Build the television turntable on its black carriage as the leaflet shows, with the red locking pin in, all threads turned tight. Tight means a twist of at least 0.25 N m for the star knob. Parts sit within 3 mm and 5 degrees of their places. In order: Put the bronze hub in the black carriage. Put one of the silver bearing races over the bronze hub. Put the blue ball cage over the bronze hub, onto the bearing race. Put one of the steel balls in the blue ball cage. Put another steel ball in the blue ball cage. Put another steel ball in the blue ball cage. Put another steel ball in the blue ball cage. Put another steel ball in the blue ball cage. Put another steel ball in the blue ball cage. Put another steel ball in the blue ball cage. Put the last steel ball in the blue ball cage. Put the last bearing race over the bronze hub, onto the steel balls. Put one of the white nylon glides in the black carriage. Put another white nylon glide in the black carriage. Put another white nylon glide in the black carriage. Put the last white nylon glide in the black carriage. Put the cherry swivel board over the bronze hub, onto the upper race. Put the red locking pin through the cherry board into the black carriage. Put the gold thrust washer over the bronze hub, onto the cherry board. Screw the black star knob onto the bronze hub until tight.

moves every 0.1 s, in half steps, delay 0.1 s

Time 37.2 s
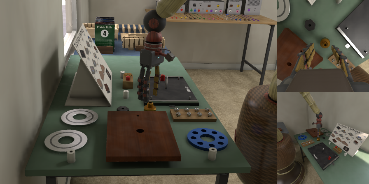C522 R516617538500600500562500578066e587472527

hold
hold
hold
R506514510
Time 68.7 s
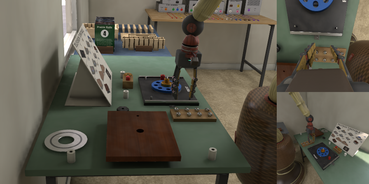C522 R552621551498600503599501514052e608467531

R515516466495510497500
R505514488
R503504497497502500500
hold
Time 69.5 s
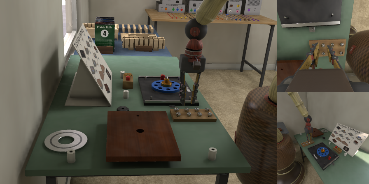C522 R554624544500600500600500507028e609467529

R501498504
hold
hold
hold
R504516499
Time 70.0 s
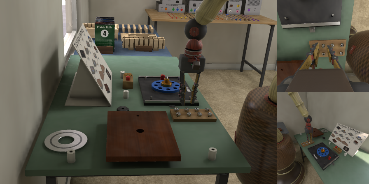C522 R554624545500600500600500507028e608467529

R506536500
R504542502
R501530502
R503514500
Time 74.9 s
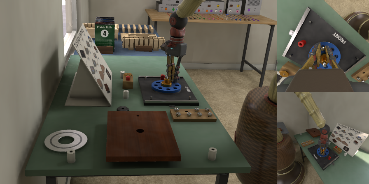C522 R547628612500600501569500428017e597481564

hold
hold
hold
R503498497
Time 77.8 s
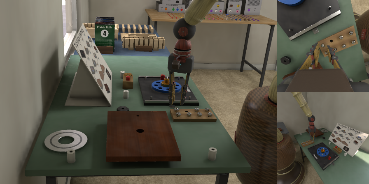C522 R544624544500600500594500467028e602469529

hold
hold
R504496502
hold
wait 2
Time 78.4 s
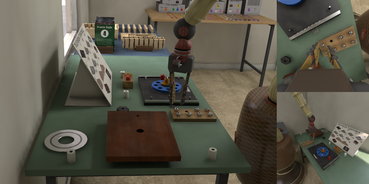C522 R544624544500600500594500467028e602469529

R503518503
R503536503
R504542502
R503530500
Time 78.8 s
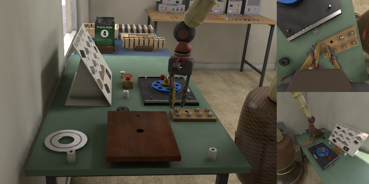C522 R544628544501600500594499467028e599471530

R504514499
hold
hold
R501498502498500501481
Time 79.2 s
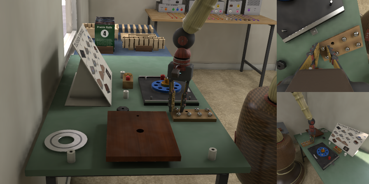C522 R544632544500600500594500467028e596474531

hold
R501498502500500500500
hold
hold
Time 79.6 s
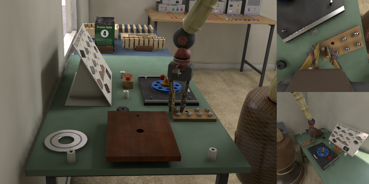C522 R544632544500600500594500467028e596474531

hold
hold
hold
hold
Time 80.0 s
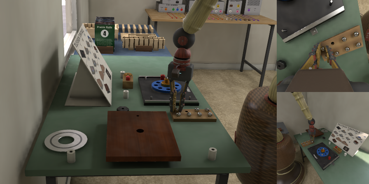C522 R544632544500600500595500467017e596474531

hold
hold
hold
R503474503
R502448506
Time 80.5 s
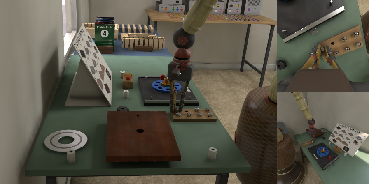C522 R544632544500600500594500467017e596474531

R502422517
R501412531
R496420556
R494440579
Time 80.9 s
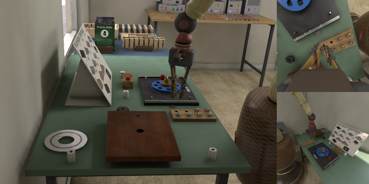C522 R544616548499600500594500467017e606467529

R493466596
R491482606
R492494607503500500500
R494496609
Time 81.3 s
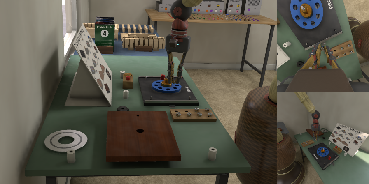C522 R542610568500600499594500467017e608466535

R495498607
R495498607
R494500609
R492500607
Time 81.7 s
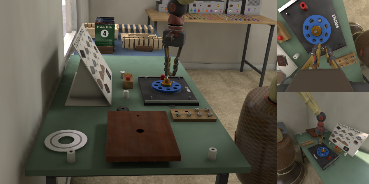C522 R540610590500600499594500467017e604469545

R494506603
R493514596
R496534575
R496552551
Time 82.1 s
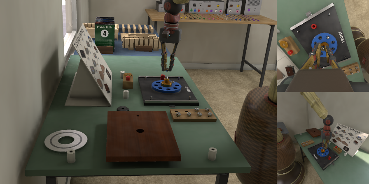C522 R538612610500600499594500467017e599475557

R500556524
R502546509503500500500
R502526499
hold
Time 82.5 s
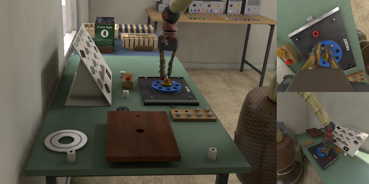C522 R538623616500600500594500467017e594481564

hold
R502496499
hold
hold
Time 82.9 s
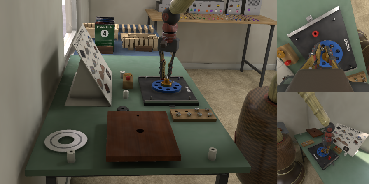C522 R538624616500600500594500467017e594482564

hold
R500496494
hold
hold
hold
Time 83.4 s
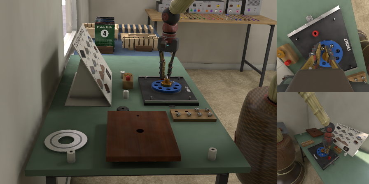C522 R538624615500600500594500467017e594482564

R502508499
R502516499
R502520499
R502512499500500500510
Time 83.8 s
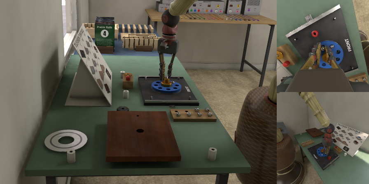C522 R538626615500600500594500467017e593483565

R502506499500500500506
hold
hold
hold
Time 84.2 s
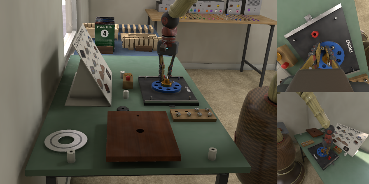C522 R538628616500600500594500467021e592484566

R502498496
hold
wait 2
R503474497
R505452496
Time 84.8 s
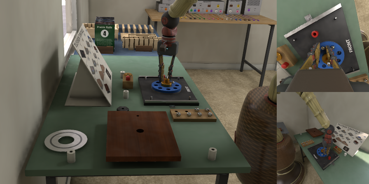C522 R538628616500600500594500467023e592484566

R520442496501496502500
R542452487500492500505
R564464473500488500500
R573474456500486500500
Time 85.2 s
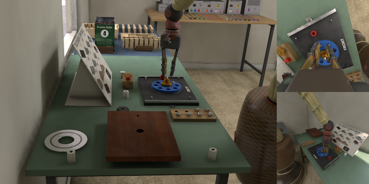C522 R542619614500600500595500470023e598478562

R563488427502484499500
R544500404500482497500
R529508390499482498500
R524512387499482498500
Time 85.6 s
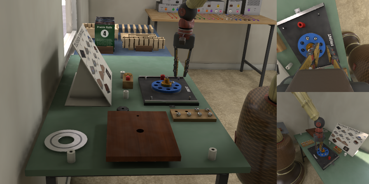C522 R555616601500600501598501481028e607471552

R522512385499482498500
R523512383497482500500
R521512384498482501500e509488455
R522512385498482501500e507490457
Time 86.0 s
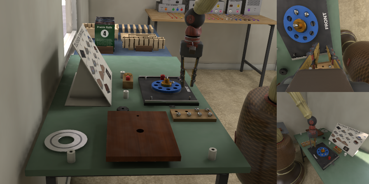C522 R559619577500600501600500494028e612468541

R521512387497482500500e507492459
R519512391497484500500e509498461
R518510411497488500500e505500469
R513506436497490500500e500500479
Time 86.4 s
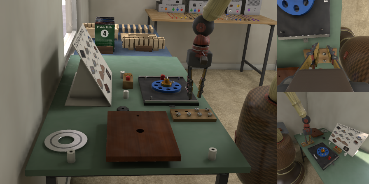C522 R564623554500600501600500507028e615465531

R507502465e498500491
Re496502498
hold
hold
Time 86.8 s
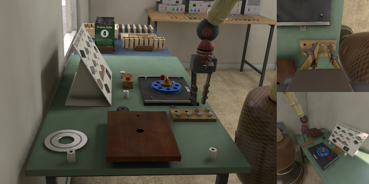C522 R565624545500600501599500511028e615465528

hold
hold
hold
R503498503
hold
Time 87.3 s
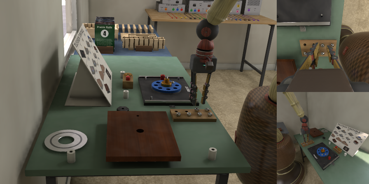C522 R565624545500600500599500511028e615465528

hold
R501496502
hold
R501508502
R502528499
R502540499
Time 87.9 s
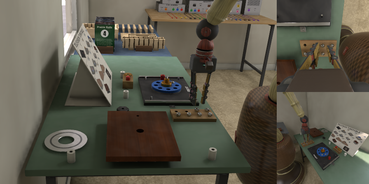C522 R565624545500600500599500511028e615465529

R502536499
R501522502
hold
hold
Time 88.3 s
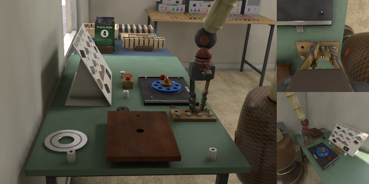C522 R565632545501600500599499511028e608469531

hold
R501498502500500500481
hold
hold
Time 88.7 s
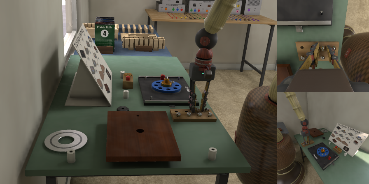C522 R565632545500600500599500511028e608469531

hold
hold
hold
hold
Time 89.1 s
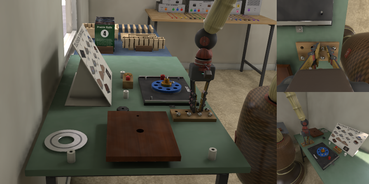C522 R565632545500600500599500511019e608469531

hold
hold
hold
hold
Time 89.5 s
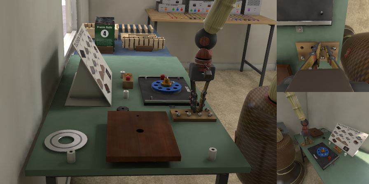C522 R565632545500600500599500511017e608469531

hold
R501476502
R497454505
R484446522500496503500
R473454539500492500500
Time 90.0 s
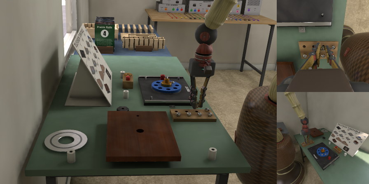C522 R564627546500600500599500511017e611467530

R456472559499488498500
R442488574502486499500
R436496582502484499500
R437494583501484502500
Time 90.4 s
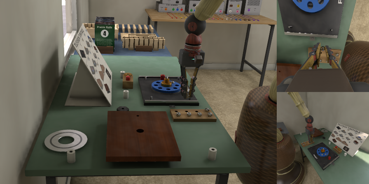C522 R554622558501600499598500520017e609467534

R437494583503484503500
R439494582503484503500
R437494581503484500500
R434494583503484500500
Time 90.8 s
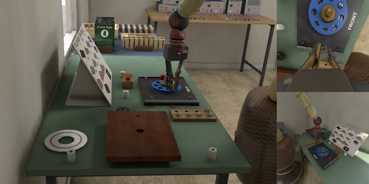C522 R540621576500600499595500531017e600472542

R436496582501484502500
R440496581501484502500
R459494581501484502500
R478494582501486502500
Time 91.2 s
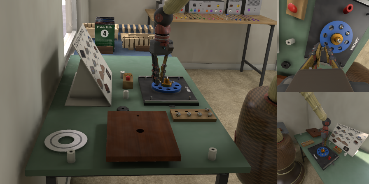C522 R527621593501600499591500542017e591478552

R506494580501486502500
R525496571503488500500
R525506550504492502500
R516514528503496500500
